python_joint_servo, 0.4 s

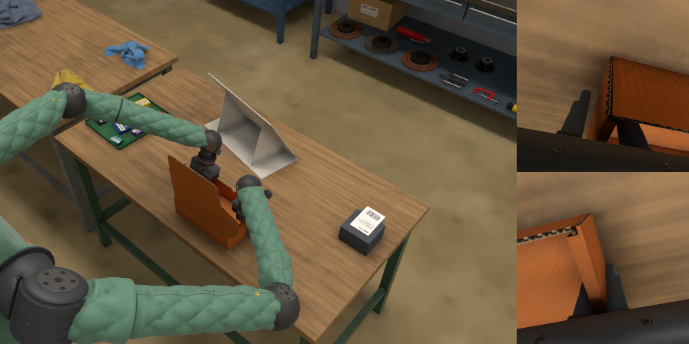R joints 57 34 -76 86 66 -84 54, 805 -157 807, -5 1 -100, -7 -100 0, 9. L joints 81 21 -113 68 104 -76 41, 844 101 816, -31 2 -95, -5 -100 0, 32. Torso joints 799. Base. Camera -77 -874 2251, 56 42 -71, 61 -79 1
right.servo_j([0.997, 0.599, -1.333, 1.508, 1.145, -1.465, 0.945])
right.gripper.move(0.009)
left.servo_j([1.408, 0.367, -1.968, 1.189, 1.819, -1.321, 0.719])
left.gripper.move(0.032)
torso.move(0.799)
base.move(0.000, 0.000, 0.000)

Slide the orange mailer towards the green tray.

right.servo_j([0.990, 0.595, -1.337, 1.496, 1.143, -1.459, 0.944])
right.gripper.move(0.000)
left.servo_j([1.409, 0.368, -1.967, 1.188, 1.820, -1.323, 0.718])
left.gripper.move(0.000)
